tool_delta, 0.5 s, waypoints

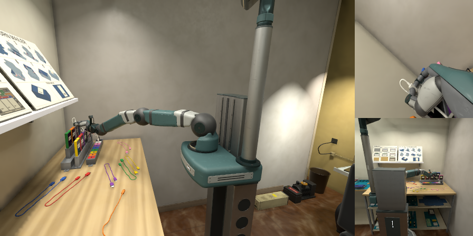R -699 298 1148, -99 -1 -17, -17 1 99, 0, tips 21 38 105, 18 58 108, 7 45 63. Base. Camera 501, 1 20 98, 100 -3 0

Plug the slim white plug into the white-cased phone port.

R498499501500499502500t500520488i505478485m500500500 B500500500
